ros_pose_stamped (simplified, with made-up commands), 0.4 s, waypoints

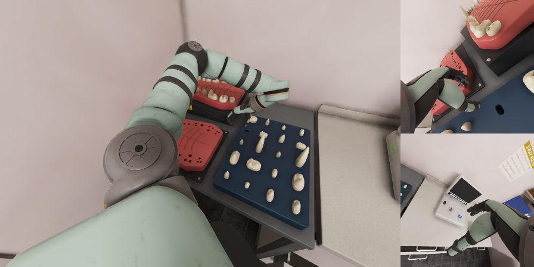R 430 -173 489, 0 0 -100, 100 0 0, 81, tips 13 -10 103, 18 89 104, 3 90 105. L 436 389 50, 0 0 -100, 62 -78 -1, 44, tips 12 -11 105, 20 -68 105, 6 -68 105. Base. Head 58 44. Camera 69 71 468, 33 62 -71, 85 -52 -6
right_pose: {position: {x: 0.4297, y: -0.1726, z: 0.4892}, orientation: {x: 0.707, y: 0.707, z: -0.001, w: 0.001}}
right_gripper: {position: 0.0806}
right_thumb: {thumb_x: 0.0126, thumb_y: -0.0103, thumb_z: 0.1033}
right_index: {index_x: 0.0178, index_y: 0.0890, index_z: 0.1043}
right_middle: {middle_x: 0.0034, middle_y: 0.0896, middle_z: 0.1053}
left_pose: {position: {x: 0.4358, y: 0.3890, z: 0.0503}, orientation: {x: -0.945, y: -0.328, z: 0.002, w: 0.003}}
left_gripper: {position: 0.0437}
left_thumb: {thumb_x: 0.0124, thumb_y: -0.0115, thumb_z: 0.1049}
left_index: {index_x: 0.0200, index_y: -0.0679, index_z: 0.1053}
left_middle: {middle_x: 0.0058, middle_y: -0.0678, middle_z: 0.1051}
base: {forward: 0.0000, left: 0.0000, turn_left: 0.000}
head: {pan: 1.021, tilt: 0.761}

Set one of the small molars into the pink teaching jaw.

right_pose: {position: {x: 0.4295, y: -0.1733, z: 0.4892}, orientation: {x: 0.707, y: 0.707, z: 0.000, w: 0.000}}
left_pose: {position: {x: 0.5012, y: 0.3146, z: 0.0371}, orientation: {x: -0.964, y: -0.265, z: -0.003, w: 0.001}}
left_thumb: {thumb_x: 0.0122, thumb_y: -0.0116, thumb_z: 0.1049}
left_index: {index_x: 0.0200, index_y: -0.0687, index_z: 0.1052}
left_middle: {middle_x: 0.0057, middle_y: -0.0676, middle_z: 0.1050}
